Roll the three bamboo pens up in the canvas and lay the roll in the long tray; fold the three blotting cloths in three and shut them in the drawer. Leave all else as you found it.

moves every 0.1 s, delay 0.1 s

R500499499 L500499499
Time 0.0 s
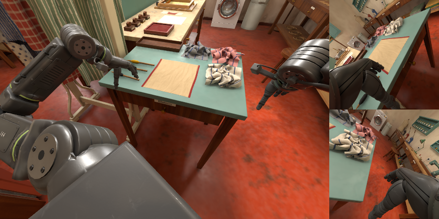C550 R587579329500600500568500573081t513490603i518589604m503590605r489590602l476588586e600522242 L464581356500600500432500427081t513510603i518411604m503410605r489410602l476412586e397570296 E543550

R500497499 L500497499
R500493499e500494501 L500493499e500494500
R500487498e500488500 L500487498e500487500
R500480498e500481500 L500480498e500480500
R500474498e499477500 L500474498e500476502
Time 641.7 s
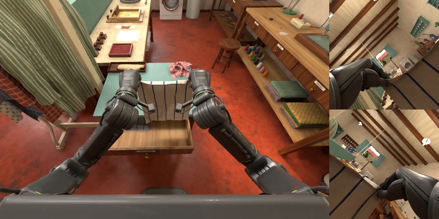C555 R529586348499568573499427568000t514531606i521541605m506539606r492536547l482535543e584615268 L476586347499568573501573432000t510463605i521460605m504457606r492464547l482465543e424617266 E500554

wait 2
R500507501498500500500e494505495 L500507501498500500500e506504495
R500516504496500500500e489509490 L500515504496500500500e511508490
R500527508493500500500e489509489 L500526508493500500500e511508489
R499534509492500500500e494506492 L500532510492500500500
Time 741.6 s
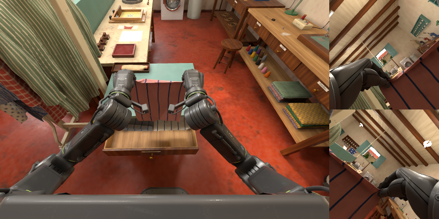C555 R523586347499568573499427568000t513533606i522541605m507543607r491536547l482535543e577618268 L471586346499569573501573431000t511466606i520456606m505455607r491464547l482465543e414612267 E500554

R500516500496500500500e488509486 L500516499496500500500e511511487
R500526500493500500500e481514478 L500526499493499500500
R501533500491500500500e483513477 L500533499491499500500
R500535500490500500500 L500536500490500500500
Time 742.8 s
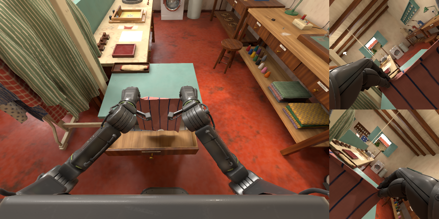C555 R523612348499586552499448586000t513533606i522541605m507543607r491536547l482535543e571623258 L471613347499585552502552415000t511466606i520456606m505455607r491464547l482465543e417617260 E500554

R500515498496500500500 L500514499497500500500
R500513497 L500513497
R500512495498500500500 L500512495498500500500e497500496
R500511493 L500511492e496500494
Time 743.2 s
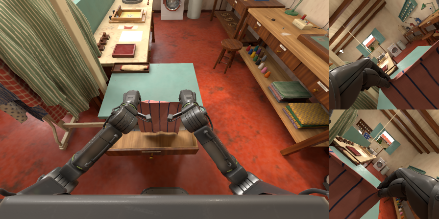C555 R523618347499588548499452588000t513534606i522541605m507543607r491536547l482535543e571624256 L471618347499588548502548413000t511466606i520456606m505455607r491464547l482465543e418617258 E500554

R501510490 L500511490
R501510487 L501510488
R501510486e507501488 L501510487
R501510486 L501510486
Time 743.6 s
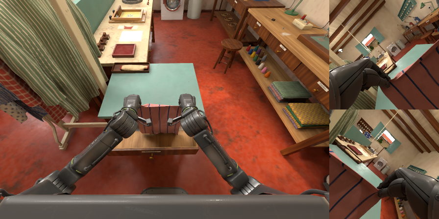C555 R523622344499588547499453588000t513534606i522541605m507543607r491536547l482535543e572624253 L471623344499588547502547412000t511466606i520456606m505455607r491464547l482465543e416618255 E500554

R500510487 L500510487
R500511487 L500511487
R500512488 L500512488
R500512488 L500512488
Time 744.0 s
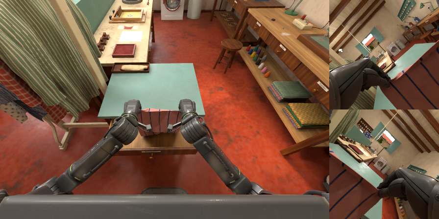C555 R523626340499588547499453588000t513534606i522541605m507543607r491536547l482535543e573625248 L471626339499588547502547412000t511466606i520456606m505455607r491464547l482465543e416618251 E500554

R501512488 L500512488
R501512487501500500500 L500512487
R501512487 L501513487501500500500
R500513486502500500500 L501513487502500500500
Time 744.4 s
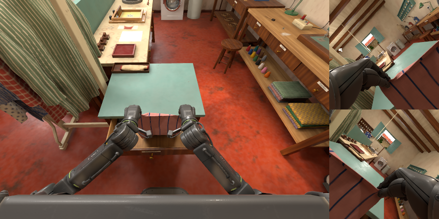C555 R523630336499588547499453588000t513534606i522541605m507543607r491536547l482535543e575625243 L471631336499588547502547412000t511466606i520456606m505455607r491464547l482465543e415619246 E500554

R500513487502500500500 L500514487502500500500
R500514486502500500500 L500513486503500500500
R500513486502500500500 L500514486e497499486
R501514485502500500500 L501514485502500501500
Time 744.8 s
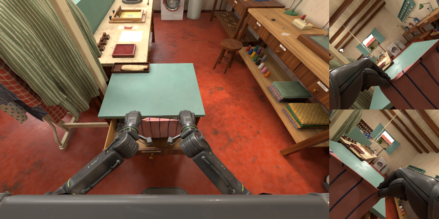C555 R523634333499587549499451587000t513534606i522541605m507543607r491536547l482535543e575625237 L471635332499587549502549413000t511466606i520456606m505455607r491464547l482465543e415619241 E500554

R501514485502500500500 L501514486502500500500
R501514485502500500500 L501514485502500500500
R500514485502500500500 L500514485502500500500
R500512487502500500500 L500512487502500500500
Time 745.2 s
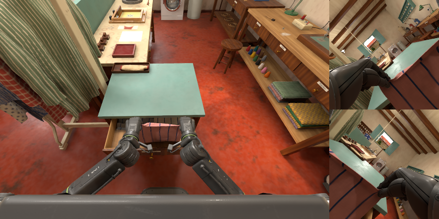C555 R523640327499586551499449586000t513534606i522541605m507543607r491536547l482535543e576625231 L472640327499586552501552414000t511466606i520456606m505455607r491464547l482465543e414619236 E500554

R500510489 L500510489
L500505493501500500500
hold
L500500499
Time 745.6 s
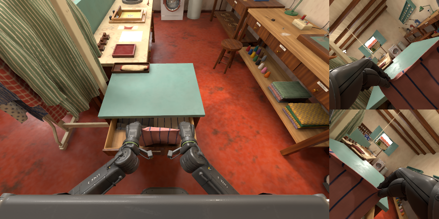C555 R523643324500585552499448585000t513533606i522541605m507543607r491536547l482535543e576624227 L472644324499585553501553415000t511466606i520456606m505455607r491464547l482465543e414619231 E500554

R500500499
hold
hold
hold
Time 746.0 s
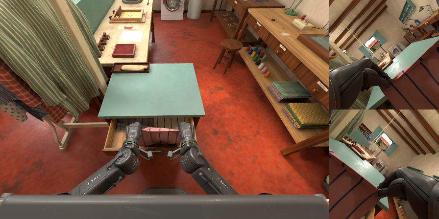C555 R523644324500585552499448585000t513533606i522541605m507543607r491536547l482535543e576624226 L472644323499585553501553415000t511466606i520456606m505455607r491464547l482465543e414619231 E500554

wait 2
R501502502 L500502501
R501504504 L500504504
R501507507 L500507507
R500509509 L500509509499500500500
